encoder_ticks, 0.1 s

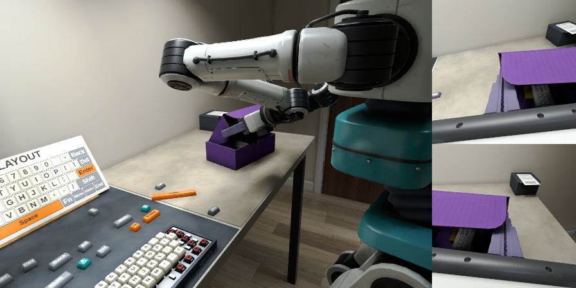R joints 91 22 -120 134 -165 101 124, 472 -86 113, 89 -1 -46, -3 -100 -4, 2. L joints 90 23 -119 135 -165 105 125, 467 102 114, 89 6 -45, 9 -99 5, 2. Torso joints 329. Base. Camera -109 683 367, 69 -64 -33, -69 -72 -4
3083,2299,688,3570,169,3202,3460,2,3068,2310,698,3582,173,3242,3470,2,329,0,0,2048

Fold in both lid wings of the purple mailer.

3105,2295,672,3572,184,3186,3475,0,3090,2304,683,3580,191,3226,3483,18,328,0,0,2048
